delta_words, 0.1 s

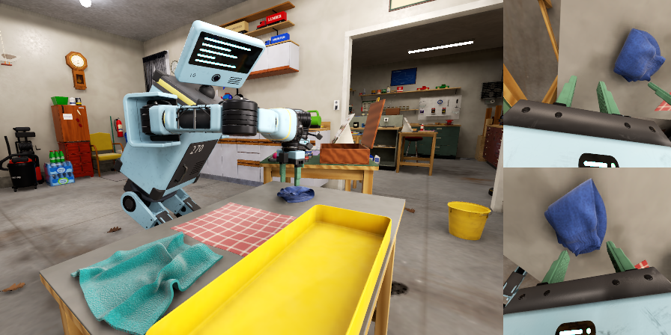R 145 224 915, -1 100 0, 55 0 -83, 70. L 215 192 1081, -4 100 -6, -61 -7 -79, 39. Base. Camera 302, 0 18 98, 100 2 0

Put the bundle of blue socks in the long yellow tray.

R right 17 down 1 away 21 tipaway 0 L right 14 up 3 away 23 ccw 2 tipleft 1 B500500500
